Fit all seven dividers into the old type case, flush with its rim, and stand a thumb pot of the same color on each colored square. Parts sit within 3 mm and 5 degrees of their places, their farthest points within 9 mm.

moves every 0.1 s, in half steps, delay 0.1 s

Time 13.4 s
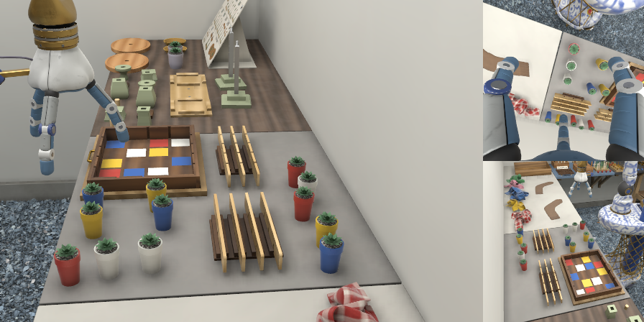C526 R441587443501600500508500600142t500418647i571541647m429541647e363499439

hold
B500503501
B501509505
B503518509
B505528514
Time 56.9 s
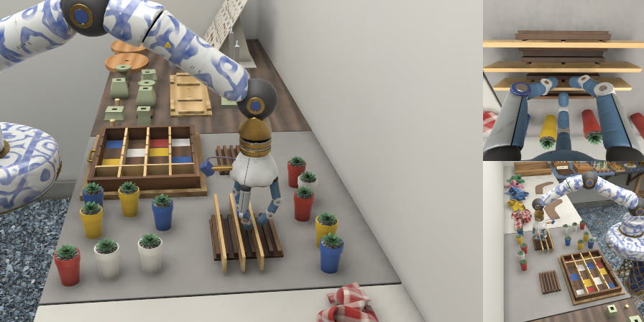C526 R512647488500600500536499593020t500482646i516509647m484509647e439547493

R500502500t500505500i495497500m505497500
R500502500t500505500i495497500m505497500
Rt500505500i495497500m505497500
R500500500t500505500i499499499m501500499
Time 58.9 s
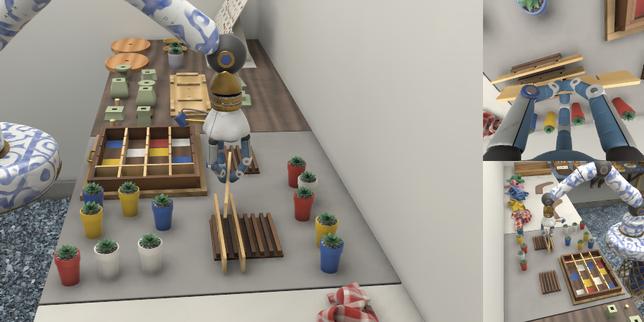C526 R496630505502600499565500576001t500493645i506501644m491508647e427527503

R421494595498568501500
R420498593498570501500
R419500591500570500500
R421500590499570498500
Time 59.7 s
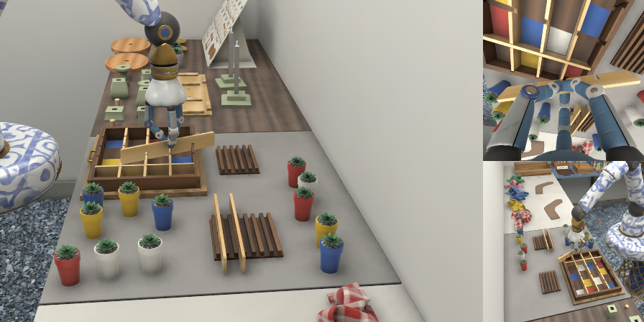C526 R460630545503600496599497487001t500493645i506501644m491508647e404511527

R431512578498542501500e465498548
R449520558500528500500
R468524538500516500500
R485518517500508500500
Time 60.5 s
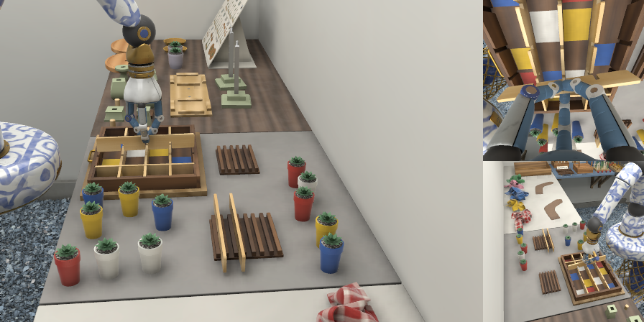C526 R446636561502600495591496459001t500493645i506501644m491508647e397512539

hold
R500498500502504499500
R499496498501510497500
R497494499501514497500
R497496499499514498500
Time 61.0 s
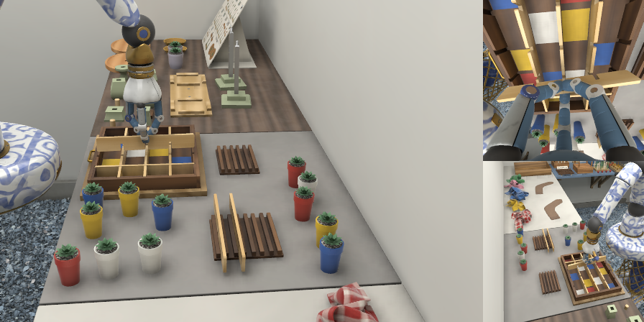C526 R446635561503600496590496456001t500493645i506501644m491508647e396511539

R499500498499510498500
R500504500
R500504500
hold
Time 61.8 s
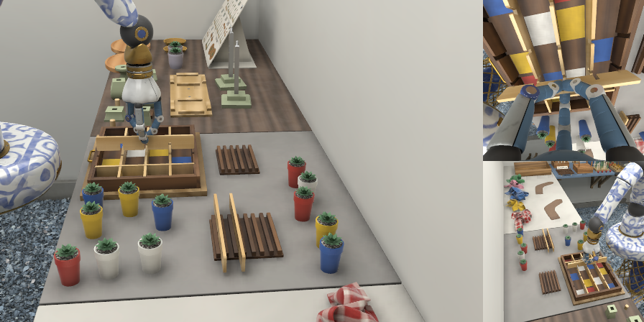C526 R446636561504600496586495450001t500493645i506501644m491508647e396511540

R499522498
R500518500
R500518500
R500516500m529480476
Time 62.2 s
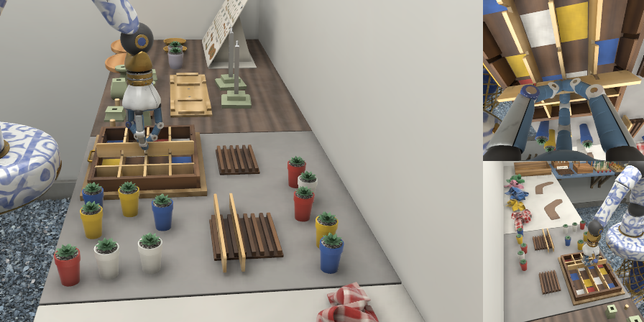C526 R445640561503600496586495450001t500493645i506501644m491508647e398513541

R500510500
hold
hold
R502504499500498500500t500511494i486493491m516489490
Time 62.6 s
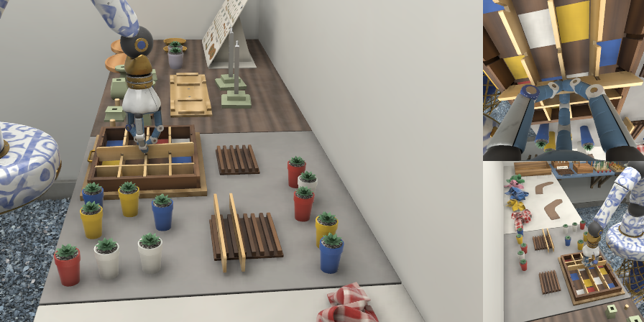C526 R445642561504600496586495450001t500493645i506501644m491507647e399514542

R502504499500496500500t500501500i499500500m501500500
R502504499500488500500t500499500i501501500m499501500
R500500500501482502500t500499499
R501482497501482502500t500499499i501501499m499501499
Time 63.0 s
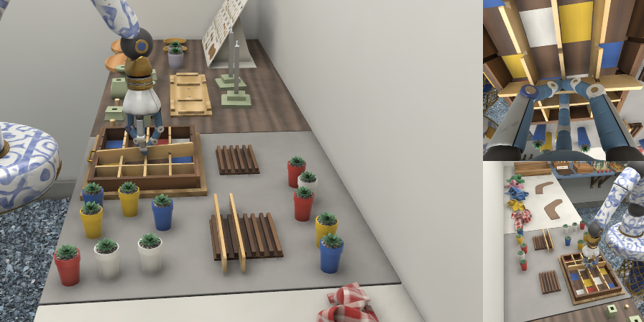C526 R445643561504600496589495455005t500490646i508501645m489508648e400515542

R502464495499484503500t500498499i502501499m499501499
R503464490t500491500i508506501m493503499
R503478486t500490500i509507502m494502500
R504494488499500503500i507507502
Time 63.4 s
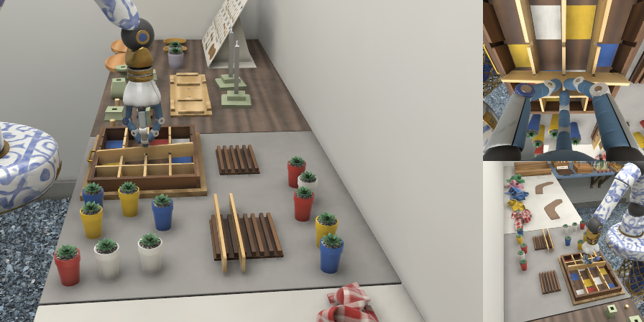C526 R446637559503600496593496463014t500485646i512504645m486510646e398512539

R503506490m498500500
R502518495t500499501
R499526498t500500501
R498532501
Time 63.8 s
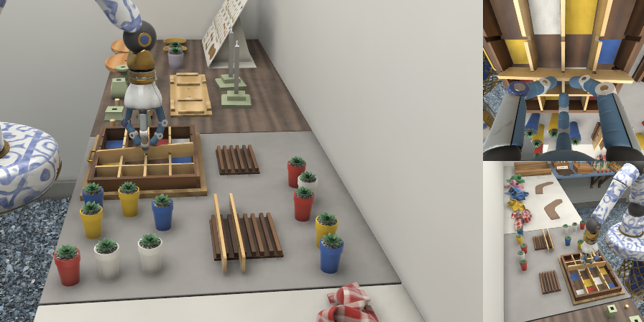C526 R447639558502600495593497463024t500479646i516509645m483511646e399512538

R498538501i502501502
R499538498i502501502
R499536498
R499526498t500497501
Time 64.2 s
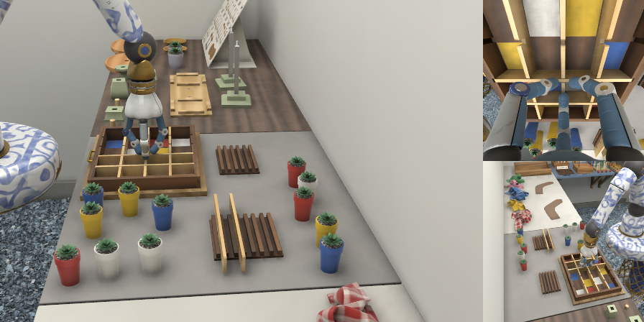C526 R446644558502600496593497463022t500482645i516509645m483511646e403515541

R499526498t500496502i503501502
Ri502501502m500499500
R499526498498500501500t500501500i497498499m504497498
Rt500504499i493496497m508495496
R499522498t500505499i492495497m510494496
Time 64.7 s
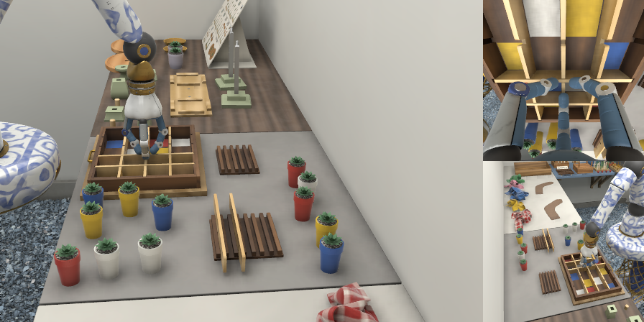C526 R446644558502600496593497463022t500482645i516510645m483510646e403515540

R503506497t500501501i498498500m504498499
R508488493t500494503i507503503m494503502
R516470481499494498500t500489504i512507504m488507504
R529458463500484500500m489506503
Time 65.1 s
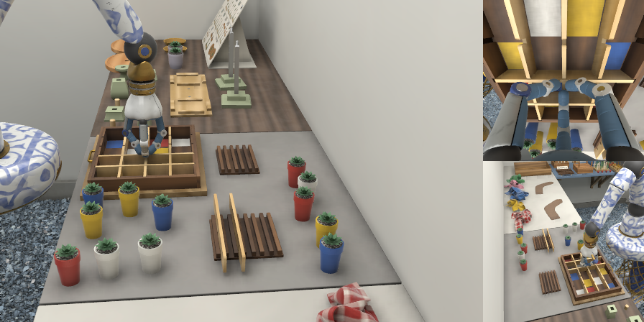C526 R447644557501600496593498463012t500484644i511507643m489507643e403515540

R552464435501468502500m493504502
R569476413501452502500t500498500
R578486403501440502500t500499500
R580492401501432502500
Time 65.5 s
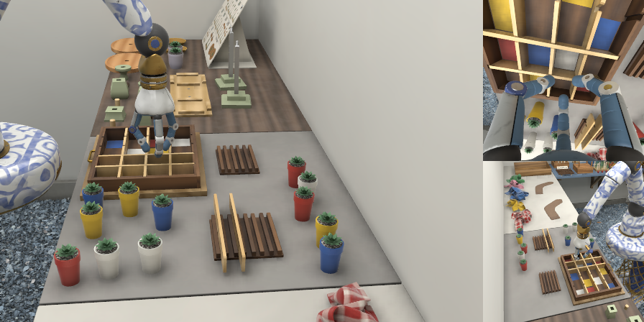C526 R457637545501600496599498485033t500475647i521512646m479512646e405513530

R578498401501428502500
R575500405503426501500
R575500407503426501500
R575500405503424501500
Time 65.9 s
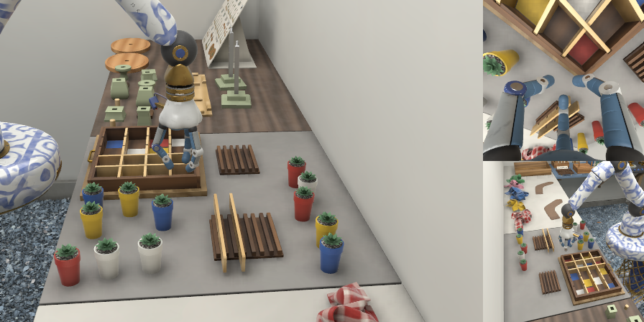C526 R474636524501600498593500537034t500475647i521513646m478513646e416517516

R576502402503426501500
R578504401502430499500
R577506404501440497500
R571510413501452497500
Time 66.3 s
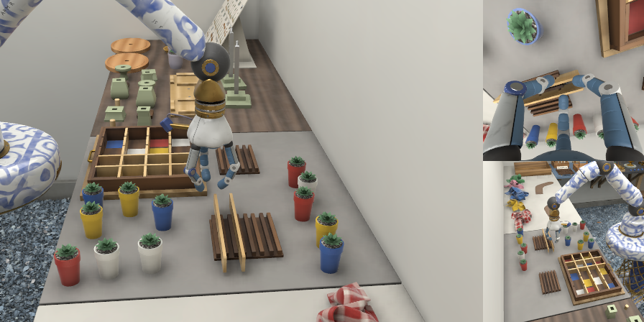C526 R491636503500600500561500580034t500475647i521513646m478513646e425525501

R553514432502466499500
R535518457500480500500
R516514481499492498500
R505510496
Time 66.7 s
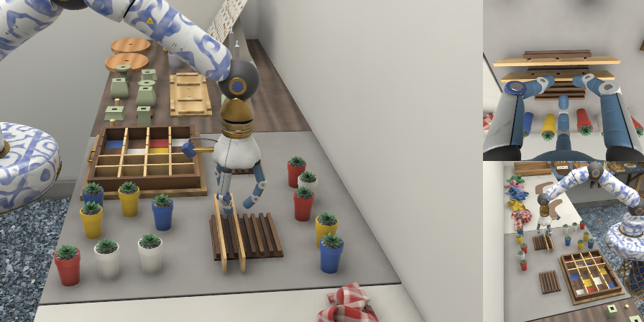C526 R503639488499600501537500593034t500475647i521513646m478513646e433537491

hold
hold
hold
R496518495t500505500i497498500m504498500
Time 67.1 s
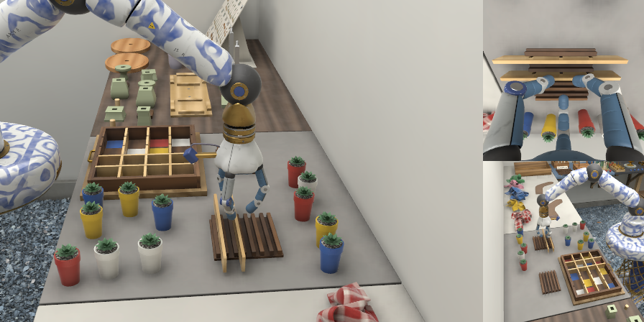C526 R504640488500600501537499593034t500475647i521513646m478513646e433537491

R494536490
R495538491t500505500i496498500m504498500
R499528496t500505500i496498500m504497500
R498518501t500505500i496498500m504497500
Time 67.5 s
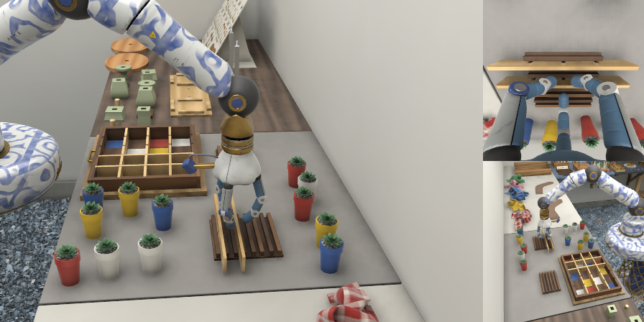C526 R503646486500600500537499593026t500480647i519511646m482511646e434540490

R500508500t500505500i496498500m504497500
R500502500t500505500i496498500m504498500
Rt500505500i496497500m504498500
R500502500t500505500i496497500m504498500
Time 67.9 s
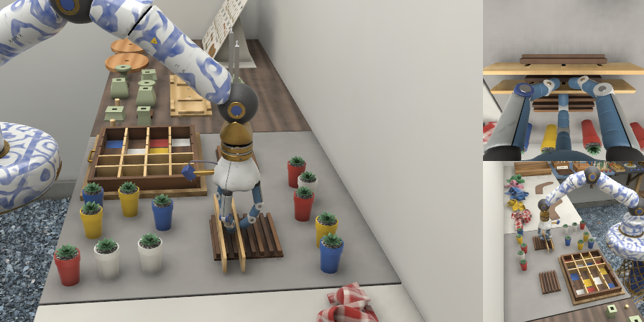C526 R503648486500600500537499593015t500486647i514509646m486508647e435541490

Rt500505500i496497500m504497500
R500500500t500499500i496498500m500500499
Ri496498500m500500499
Rt500499499i495498500
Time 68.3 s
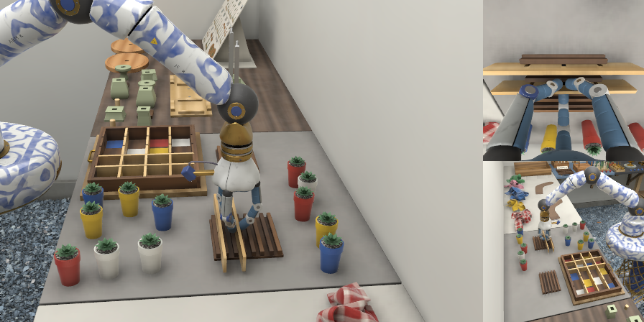C526 R503649486500600500537499593008t500489647i510506647m488507647e435541490

Rt500502499i499500499m502499499
R500500500t500511495i489494492m513493493
Rt500517491i481489485m521488486
R500496500t500516491i480489485m522487485
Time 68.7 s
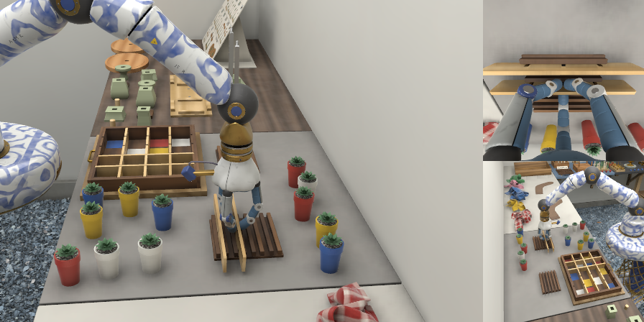C526 R503649486500600500537499593005t500490646i508504646m488507646e435541490

R500482500m522487485
R497464503
R488442518500506500500t500515491i481490486m522486485
R475428540500516500500t500516490i480490485m522486484
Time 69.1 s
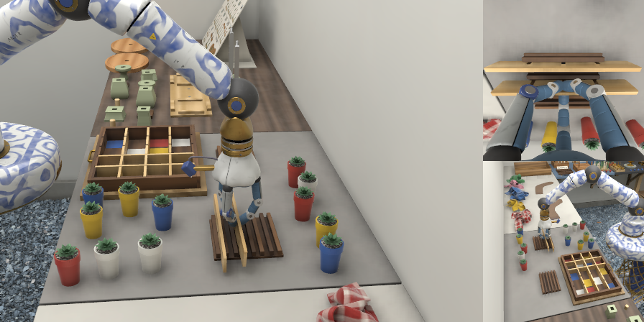C526 R503645487501600500537499593001t500492645i506502644m490507646e434539490

R456434569498528501500t500517490i478489484m524485483
R442452593498540501500t500519488i476488481m526484480
R432470608498550501500t500520487i475487480m527483479
R430482608498558501500m527483478
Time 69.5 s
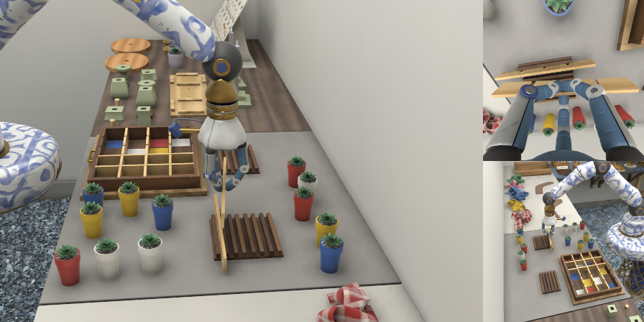C526 R494632500501600500554500584001t500493645i506502644m490507646e425525499

R429490611498566501500
R429494611500570500500
R429498611500570500500
R430500608500572500500
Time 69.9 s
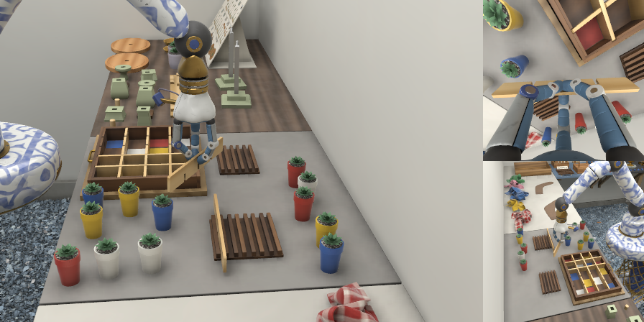C526 R479629523502600498587499550001t500493645i506501644m490506646e415516514

R430500608497572499500
R430500608499570498500
R431502610499566498500
R430504608499560498500
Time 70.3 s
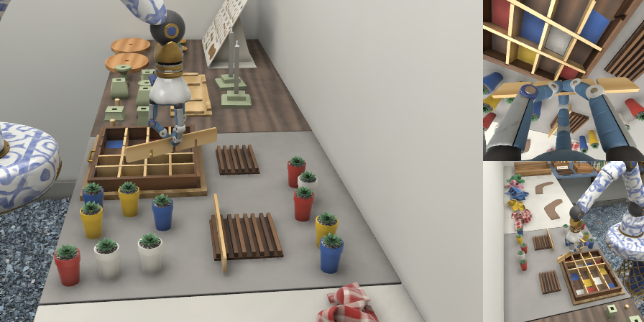C526 R463629547502600497600498500001t500493645i506501644m490506646e405512527

R433510605499552498500
R438514595499542498500
R455520571500530500500
R469524548502518499500
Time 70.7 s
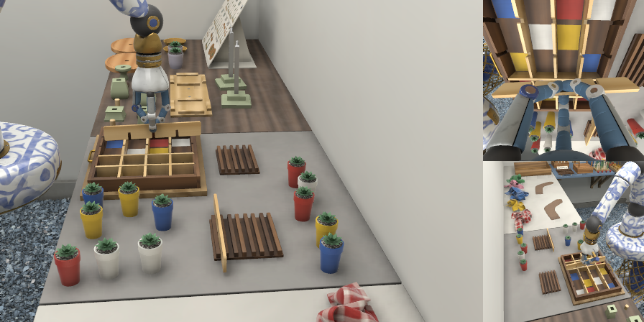C526 R448631569502600495592496462001t500493645i506501644m490506646e398512539

R485520523
R496512506
hold
hold
